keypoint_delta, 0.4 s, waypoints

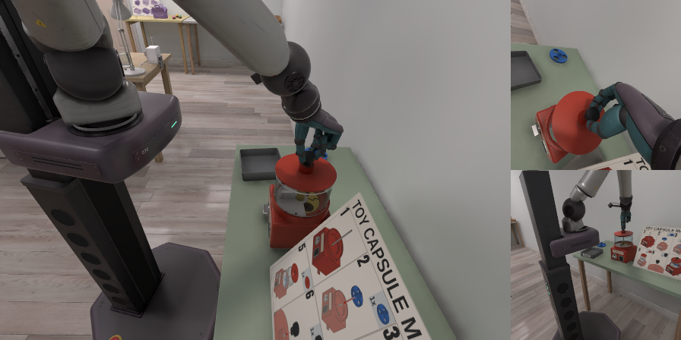R 131 313 465, 0 100 0, 81 0 58, 23, tips 15 27 124, 24 65 125, 6 64 125, -10 40 61, -21 39 55. Base. Camera 1293, 2 61 79, 100 -3 0

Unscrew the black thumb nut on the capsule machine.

R500500500513500509489500491t503529490i498486495m500486494r500500497l500500498
